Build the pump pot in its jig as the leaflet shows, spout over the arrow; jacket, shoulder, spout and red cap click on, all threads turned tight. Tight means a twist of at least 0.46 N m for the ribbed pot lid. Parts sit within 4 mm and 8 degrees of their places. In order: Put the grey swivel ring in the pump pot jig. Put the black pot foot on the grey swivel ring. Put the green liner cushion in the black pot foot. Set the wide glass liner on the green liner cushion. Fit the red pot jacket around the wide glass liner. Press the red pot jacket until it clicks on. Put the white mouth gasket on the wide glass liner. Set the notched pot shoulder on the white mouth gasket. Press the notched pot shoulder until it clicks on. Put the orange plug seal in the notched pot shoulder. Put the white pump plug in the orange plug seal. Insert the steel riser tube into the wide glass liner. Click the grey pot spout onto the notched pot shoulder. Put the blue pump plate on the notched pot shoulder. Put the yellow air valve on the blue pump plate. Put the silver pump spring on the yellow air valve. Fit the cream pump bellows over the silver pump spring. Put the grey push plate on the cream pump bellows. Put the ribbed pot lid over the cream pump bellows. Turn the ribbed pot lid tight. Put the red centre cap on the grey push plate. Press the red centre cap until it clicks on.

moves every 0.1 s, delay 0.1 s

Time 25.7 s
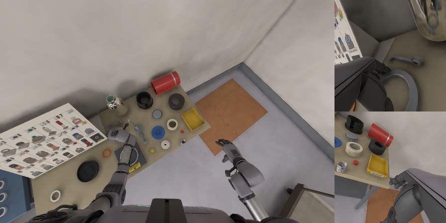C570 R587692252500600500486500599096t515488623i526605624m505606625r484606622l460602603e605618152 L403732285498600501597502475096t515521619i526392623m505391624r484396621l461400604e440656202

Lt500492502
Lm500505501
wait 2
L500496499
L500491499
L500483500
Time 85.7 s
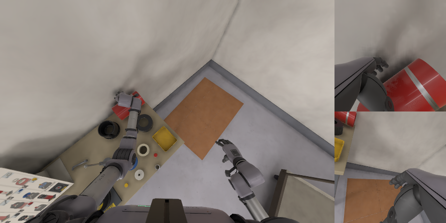C570 R586688251500600500486500599096t515488623i526605624m505606625r484606622l460602603e604615151 L424695341500600500567499426096t515529615i528379614m505378615r482378612l457384592e450645242

hold
hold
L498508501
L497516503500500501500
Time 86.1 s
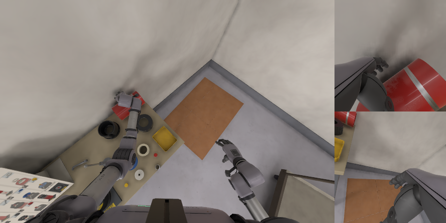C570 R586688251500600500486500599096t515488623i526605624m505606625r484606622l460602603e604615151 L425695341500600500567500426096t515529615i528379614m505378615r482378612l457384592e450645242

L496519503
L496520503
L497520501
L499517501
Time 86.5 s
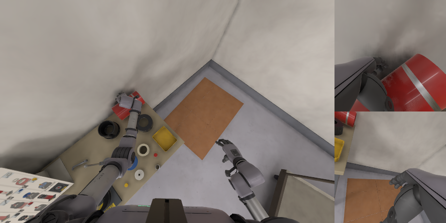C570 R586688251500600500486500599096t515488623i526605624m505606625r484606622l460602603e604615151 L423703342499600500567500426096t515529615i528379614m505378615r482378612l457384592e449644244

L500515501
L500513501
L499509500m500499500
hold
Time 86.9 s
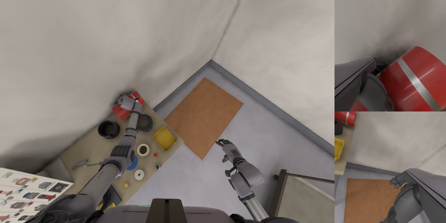C570 R586688251500600500486500599096t515488623i526605624m505606625r484606622l460602603e604615151 L423710343499600500567500426096t515529615i528379614m505379615r482378612l457384592e448643245

hold
L500500500t500498501i500501501m500500501r500501501l501502502
Lt500494502i500504503m500504503r500504503l501505504
Lm500505503r500504504l501505504
Li499504504m500505504r500505503l501505504
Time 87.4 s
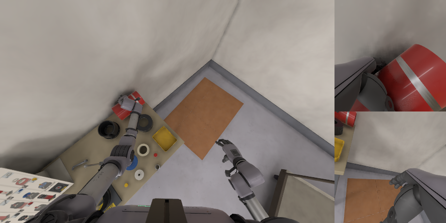C570 R586688251500600500486500599096t515488623i526605624m505606625r484606622l460602603e604615151 L423710343499600500567500425096t515528616i528380615m505379616r482379613l458386594e448643245

Lt500503499i500499500m500500501r501505504l501503503
Lt500497501i500504501m500502500
Lt500486506i499512504m500508502r500504503l501503502
Lt500473508i499516506m500510503r500505502l501504503
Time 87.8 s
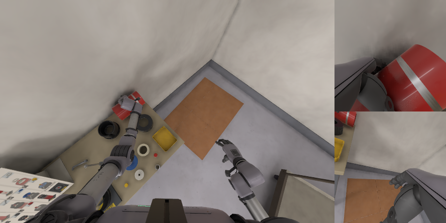C570 R586688251500600500486500599096t515488623i526605624m505606625r484606622l460602603e604615151 L423711343499600500567500426096t515524618i527383617m505382619r483385617l459391598e448643245

Li499513505r500506502
Li499512504r500506502
Li499513504r500507502
Li499513504
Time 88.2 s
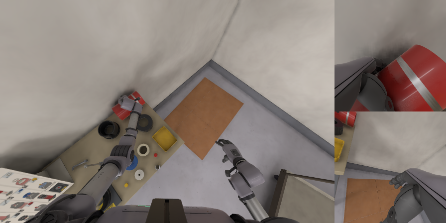C570 R586688251500600500486500599096t515488623i526605624m505606625r484606622l460602603e604615151 L423710343499600500567500426096t515521619i527387619m505386620r483387618l459394601e448643245

Li500512504r500506502
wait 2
L500492499
L500482499
L500470501501501498500
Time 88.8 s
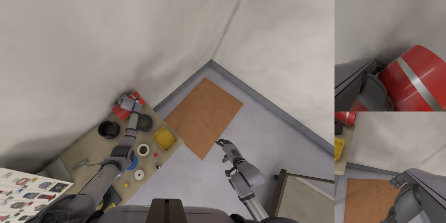C570 R586688251500600500486500599096t515488623i526605624m505606625r484606622l460602603e604615151 L423708342500600500567500426096t515521619i527387619m505386620r483387618l459394601e448643245

L501462501503502496500
L502461500505503491500
L504466498507503486500
L504467498508504484500
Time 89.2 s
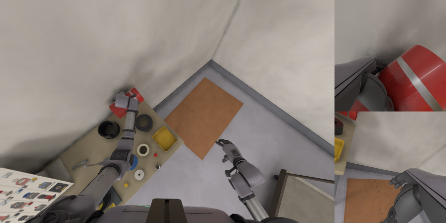C570 R586688251500600500486500599096t515488623i526605624m505606625r484606622l460602603e604615151 L424694342509599505564498424096t515521619i527387619m505386620r483387618l459394601e447645241

L504468498508505484500
L504469498508505484500
L505468498508504484500
L505468498508504483500t501476507i500511504r500505502
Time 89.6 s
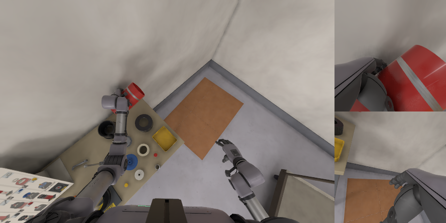C570 R586688251500600500486500599096t515488623i526605624m505606625r484606622l460602603e605614151 L427680342533593516558493419096t515521619i527387619m505386620r483387618l459394601e439647235

L505468498509504483500
L504469498508504484500
L505469498508504484500t502476507i500511504r500507502
L505470499508505483500
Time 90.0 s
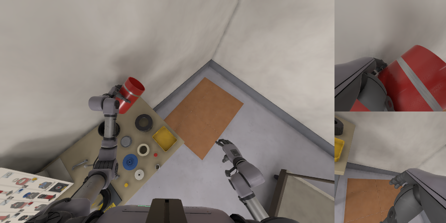C570 R586688251500600500486500599096t515488623i526605624m505606625r484606622l460602603e605614151 L431666341555580524551491414096t515521619i527387620m505386620r483387618l459394601e429648230

L504470499508504483500
L504470499509504483500t501476507i500511504r500506502l499501500
L505469499509504483500i500511504r500506502l499501500
L505470499508504483500t500476506i500511503r500506502l499501500
